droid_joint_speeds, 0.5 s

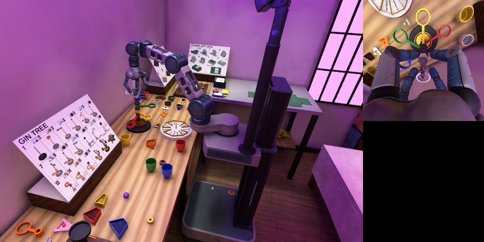R joints -27 48 33 57 -29 91 -6, 640 -48 263, 0 -1 -100, 97 25 0, 50, tips 0 -34 157, 34 0 157, 0 35 157, -35 0 158. Torso joints 592. Base. Camera 90 1104 802, 18 -84 -51, -97 -24 4

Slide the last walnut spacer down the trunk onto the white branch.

[0.99, -1.47, -0.37, 0.31, 0.88, 0.04, -0.40, 0.68, 0.000, 0.000, 0.000, 0.000, 0.000, 0.000, 0.000, 0.000, 0.000, 0.000, 0.000, 0.000, -0.001, 0.000, 0.000, 0.000]
